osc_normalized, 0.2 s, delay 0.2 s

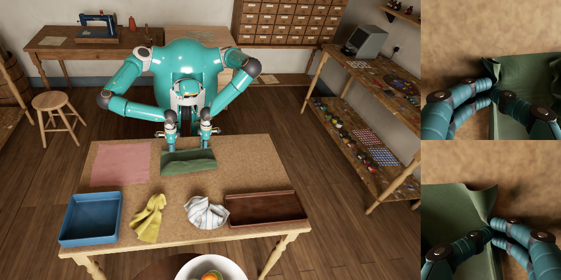R 369 -101 15, -1 0 -100, -100 0 1, 0, tips 0 -4 143, 12 8 145, -12 8 145. L 353 78 15, -1 -2 -100, 100 0 -1, 0, tips 0 5 143, 12 -7 145, -12 -7 145. Base. Camera 1316 -81 1000, -71 14 -69, 13 99 7

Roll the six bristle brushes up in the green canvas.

[0.013, 0.009, 0.043, 0.000, 0.000, 0.000, 0.99, 0.000, 0.006, -0.003, 0.000, 0.000, 0.000, 0.000, 0.000, 0.000, 0.015, -0.003, 0.045, 0.000, 0.000, 0.000, 1.00, 0.000, 0.000, 0.000, 0.000, 0.000, 0.000, 0.000, 0.000, 0.000, 0.000, 0.000, 0.000]
